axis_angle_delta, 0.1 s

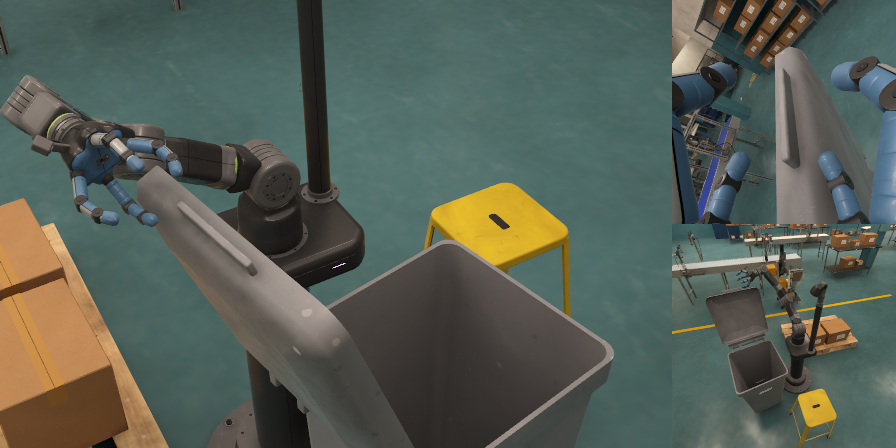R 485 -374 1403, 93 33 -18, -22 9 -97, 97, tips 0 -57 146, 57 0 147, 0 56 147, -56 0 147. Camera 1562 -626 2183, -70 36 -62, 48 88 -4

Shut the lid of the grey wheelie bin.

position: 2.3 1.2 -3.2; rotation: 0.37 0.04 0.93 2.8; gripper: 9.8; thumb: 0.0 0.0 0.0; index: 0.1 0.0 0.0; middle: 0.0 0.0 0.0; ring: 0.0 0.0 0.0
